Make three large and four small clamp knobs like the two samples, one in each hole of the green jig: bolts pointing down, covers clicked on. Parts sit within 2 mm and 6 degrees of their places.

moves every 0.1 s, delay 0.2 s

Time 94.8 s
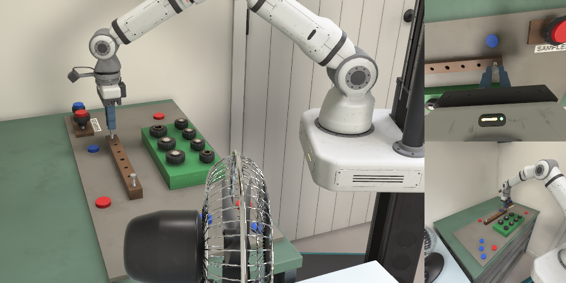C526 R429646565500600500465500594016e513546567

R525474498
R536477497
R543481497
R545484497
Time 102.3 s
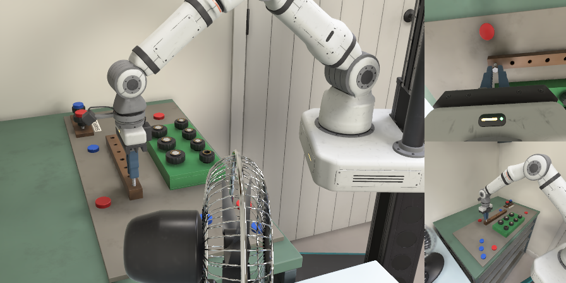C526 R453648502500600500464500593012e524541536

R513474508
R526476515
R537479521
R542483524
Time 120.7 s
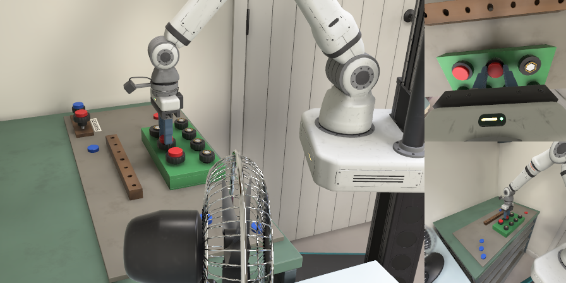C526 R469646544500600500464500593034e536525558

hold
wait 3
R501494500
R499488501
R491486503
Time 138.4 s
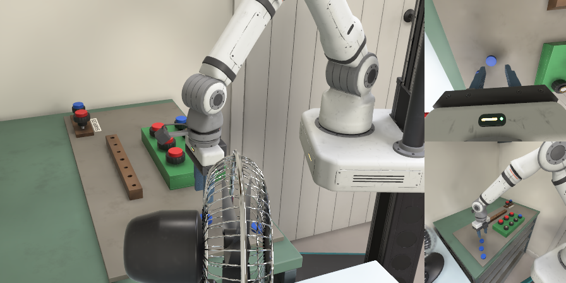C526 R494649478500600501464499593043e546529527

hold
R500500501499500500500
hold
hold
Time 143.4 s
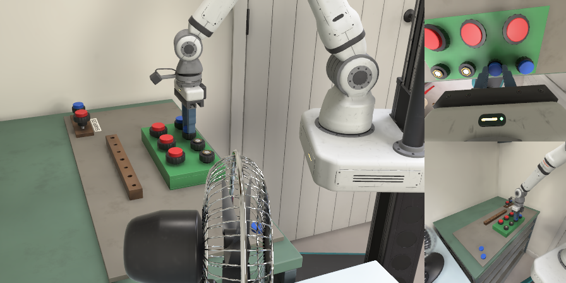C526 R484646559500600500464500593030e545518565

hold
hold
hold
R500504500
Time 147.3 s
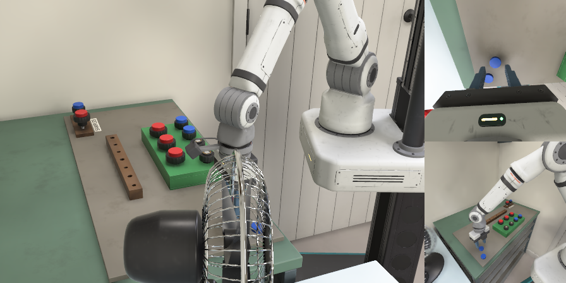C526 R509651471500600500464499593043e553528522

R499512501
R499519501
R500520500
R500517500
R500512500499500500475
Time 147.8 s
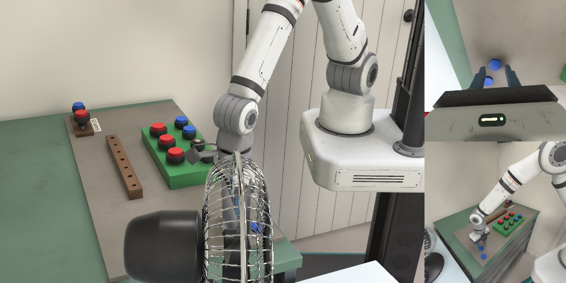C526 R509656471500600500464500593043e551530520

R500506500
R501503500
hold
hold
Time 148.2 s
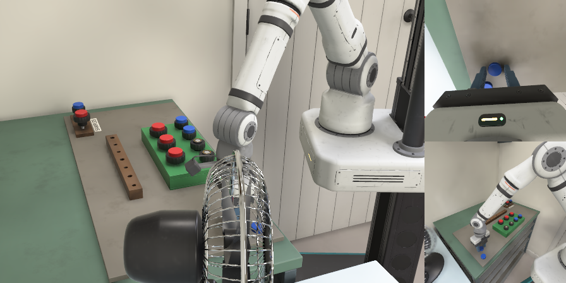C526 R509661471500600500464500593035e549533518

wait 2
R500493500
R500486502
R497480511
R493479523
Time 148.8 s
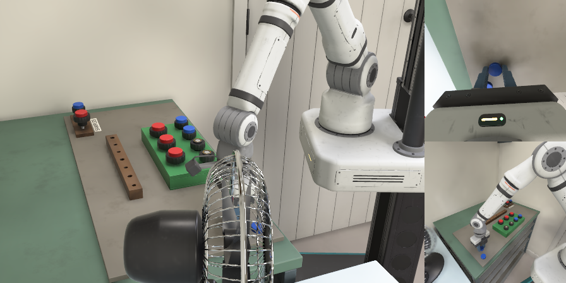C526 R509661471500600500464500593030e549532518

R489478537
R487479548
R485481553501500500500
R485483554
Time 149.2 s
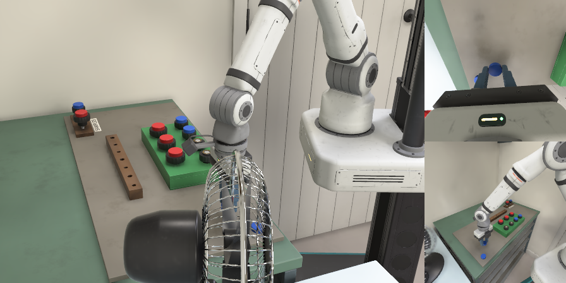C526 R507652479500600499464501593030e551526526

R485485554
R485486555
R484488555
R484490555
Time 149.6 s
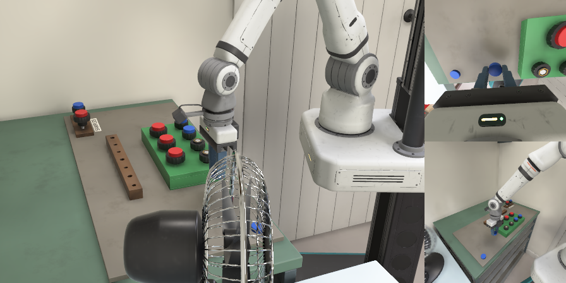C526 R501645501500600499464501593030e553519540

R484492555
R484495554
R486499549
R488503540
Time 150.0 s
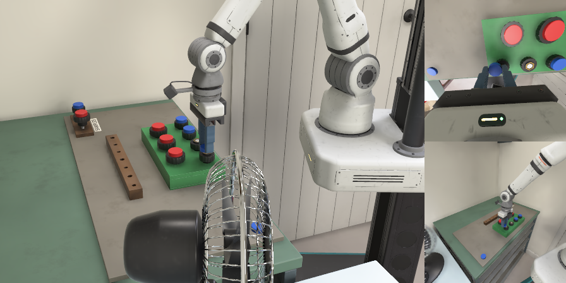C526 R495641524500600499464501593030e554516552

R492508527
R495510515
R498507506
hold
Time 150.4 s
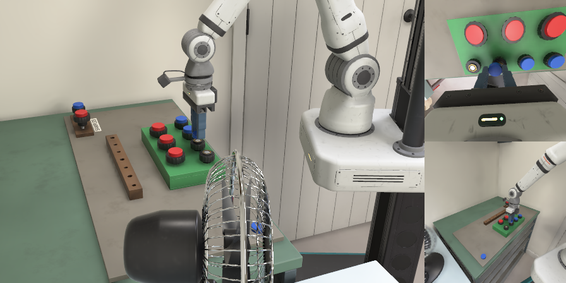C526 R490641540500600499464501593030e552515558

hold
hold
R500500500
hold
hold
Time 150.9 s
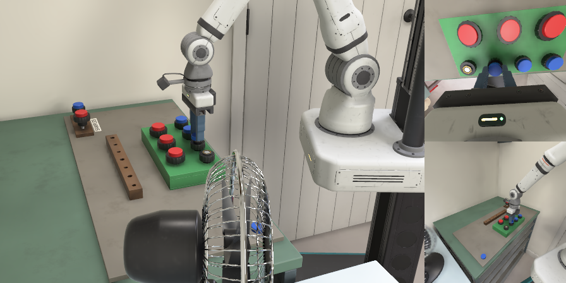C526 R490643542500600500464500593030e550516559

R500502500
R501504500
R501506500
R500506500
R500506500
R500505500
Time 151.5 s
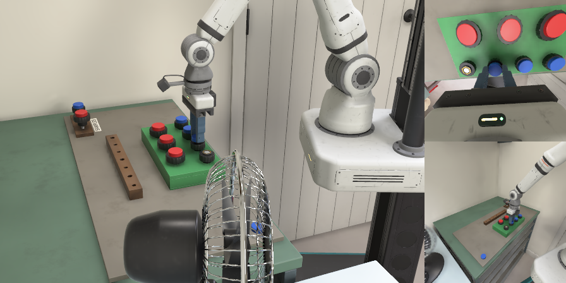C526 R490645542500600500464500593030e549517558

R500508500
R500510500
R500510500
hold
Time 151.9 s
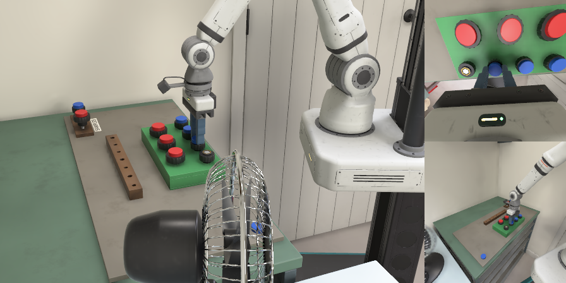C526 R490646542500600500464500593030e549517558

hold
hold
R500504500
R500501500500500500510
R500500500500500500509
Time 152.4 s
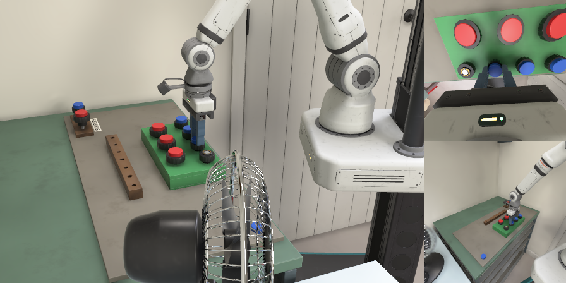C526 R490647542500600500464500593030e548517558

hold
hold
hold
hold
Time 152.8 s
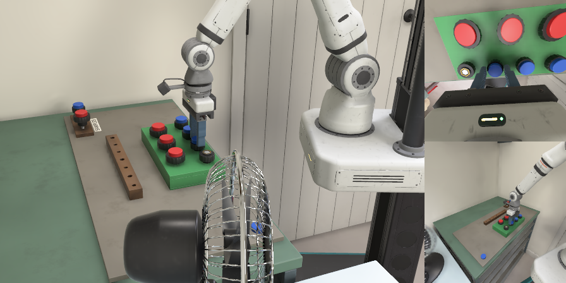C526 R490647542500600500464500593040e548517558

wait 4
R500494500
R501488498500500500504
R505486490
R511488479
R516492465
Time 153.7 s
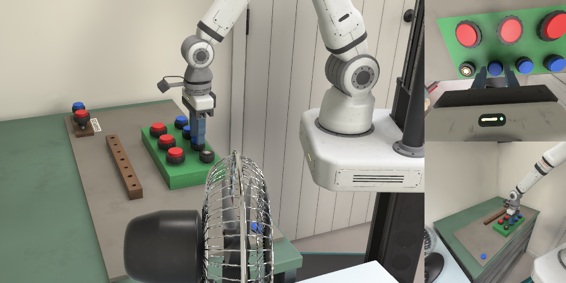C526 R490644542500600500464500593039e550516558

R521496456
R523500451
R523501450
R523502450
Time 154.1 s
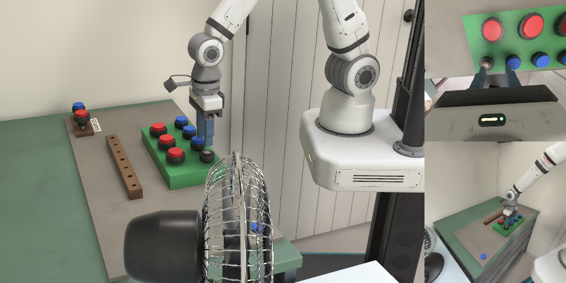C526 R496641529500600500464500593043e555515554

R523504450
R523506450
R523506450
R523507451
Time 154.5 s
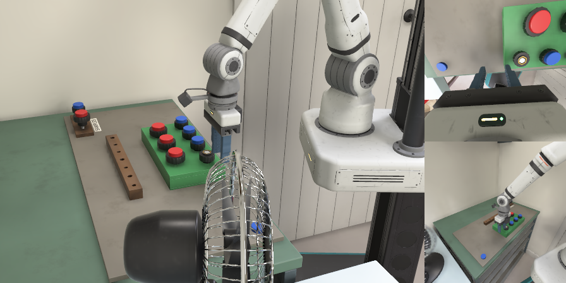C526 R505642509499600501464499593043e558516545

R524508451499500499500
R523509451
R521510453
R518512460
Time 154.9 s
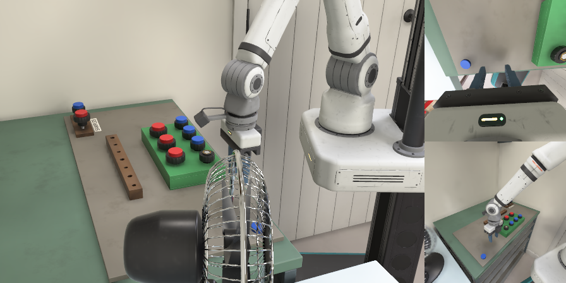C526 R514645488500600501464499593043e559519535

R515512468
R510511478
R506510486
hold
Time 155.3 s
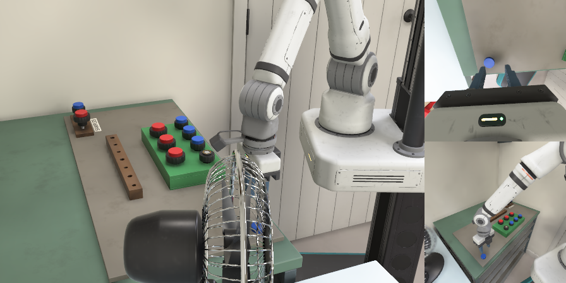C526 R522649472500600500464500593043e560524524

R501502498
hold
hold
hold
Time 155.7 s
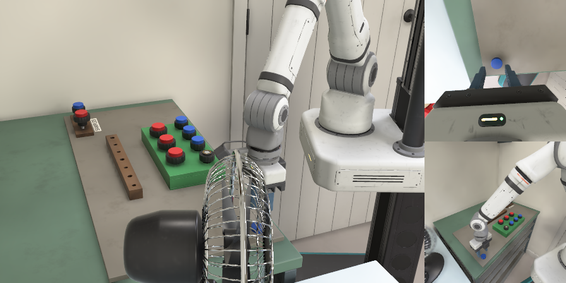C526 R524652468500600500464500593043e560525521

hold
R500505502
R500512504
R500518503
R500520501
R500517500
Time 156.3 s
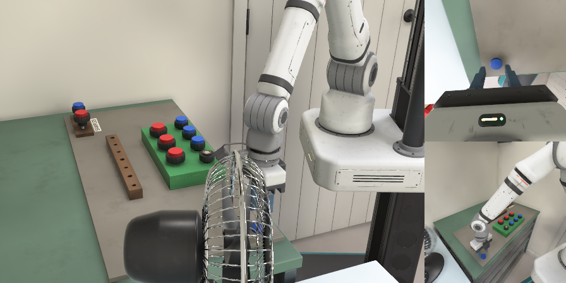C526 R524654469500600500464500593043e559526520

R500511501500500500475
R500506500
hold
R500501500
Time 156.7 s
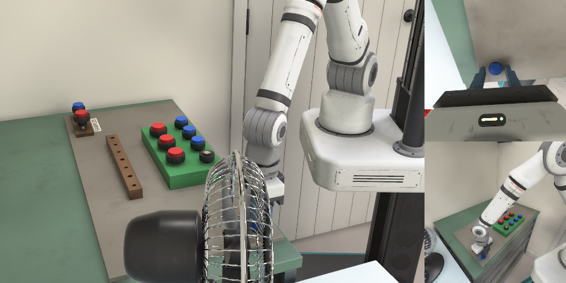C526 R524661469500600500464500593040e557529517

hold
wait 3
R500494500
R499487502
R494481511
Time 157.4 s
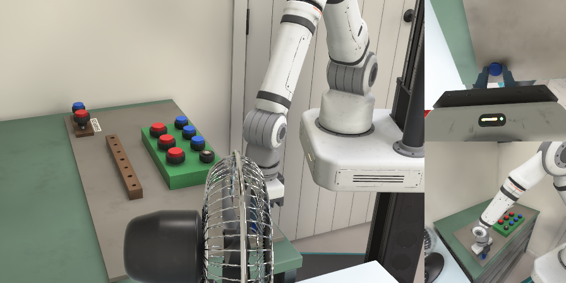C526 R524661469500600500464500593030e556530516

R489480523
R482480536
R478481545
R475482549
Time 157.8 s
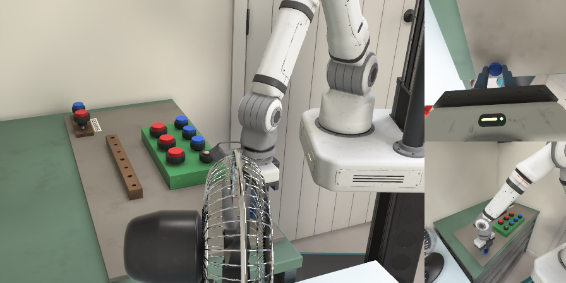C526 R521654475500600500464501593030e557525522

R475483550
R475485551
R475486552
R475488551
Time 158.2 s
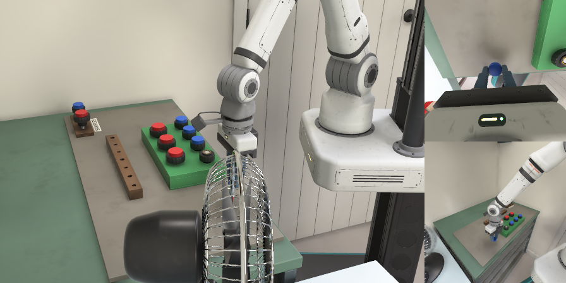C526 R511647495500600499464501593030e557519536

R475490550
R477494545
R481498538
R487503526
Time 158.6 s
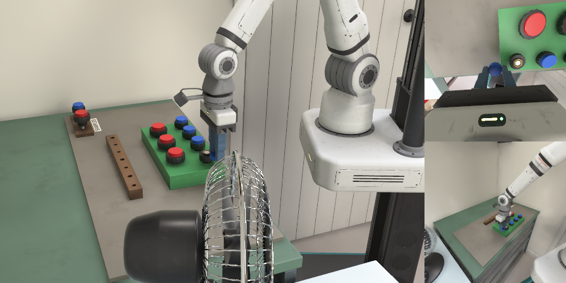C526 R501642516501600499464501593030e556516547

R492506516
R497505507
hold
R500500500
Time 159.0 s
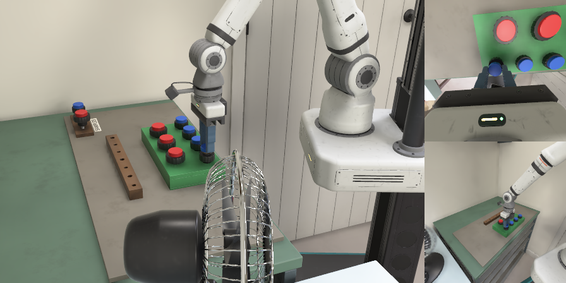C526 R496643526501600499464501593030e553516552

hold
hold
hold
R500502500
R501504500
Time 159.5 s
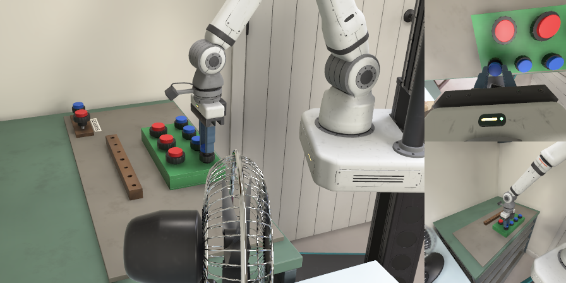C526 R496643526500600500464500593030e553516552

R501505500
R501505500
R500505500
R500506500
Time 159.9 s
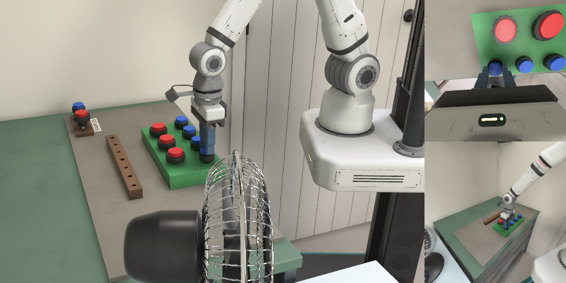C526 R496645526500600500464501593030e552516552

R500507500
R500509500
R500510500
hold
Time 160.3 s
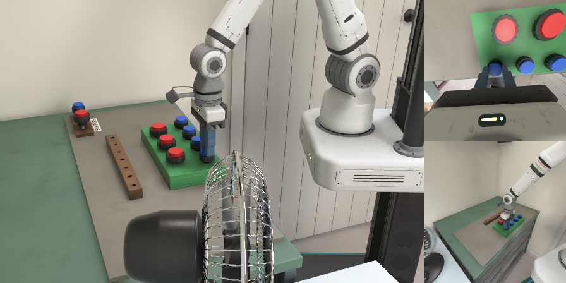C526 R496646526500600499464501593030e551517551

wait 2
R500503500
R500500500501500500510
hold
R500500500500500500500
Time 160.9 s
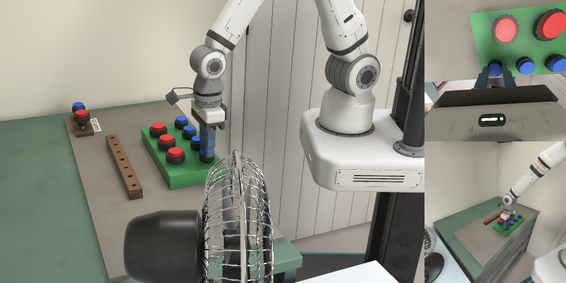C526 R496647526500600500464500593030e551517551

hold
hold
hold
R500494500
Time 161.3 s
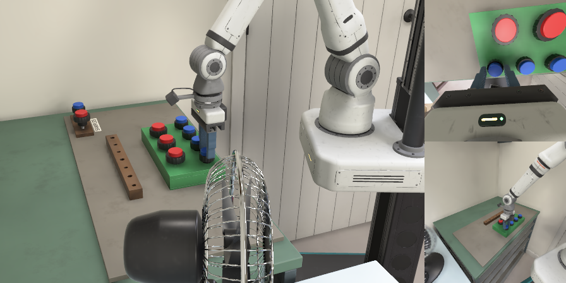C526 R496647526500600500464500593040e551517551

R501487500500500500530
R503479501
R506473502
R509463504
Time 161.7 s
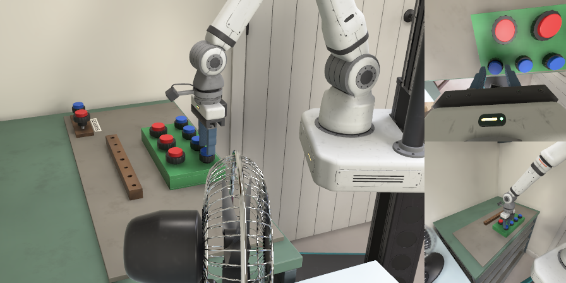C526 R496644526500600500464500593043e553516552

R511457505
R512460505
R510467504
R508477503
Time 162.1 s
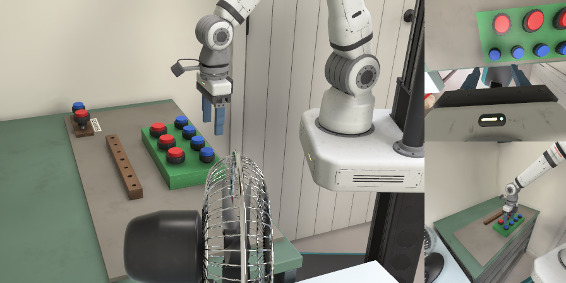C526 R500628528500600500464500593070e564511557

R506486502
R503494501
hold
hold
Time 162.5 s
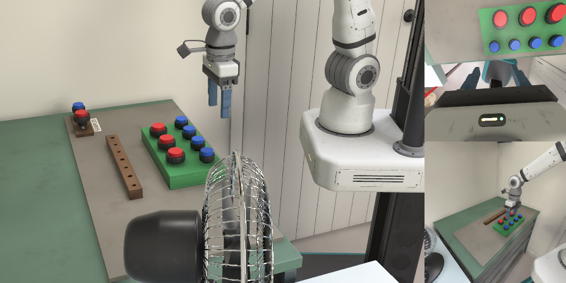C526 R503619529500600500464500593070e573508561

hold
hold
hold
hold
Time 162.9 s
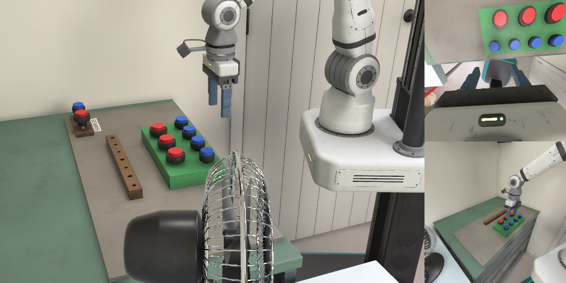C526 R503619529500600500464500593070e573508561

hold
hold
hold
hold
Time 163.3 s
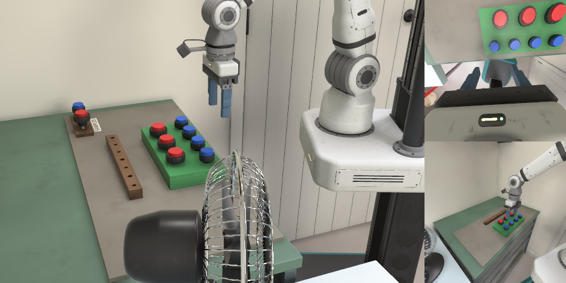C526 R503619529500600500464500593070e573508561

done
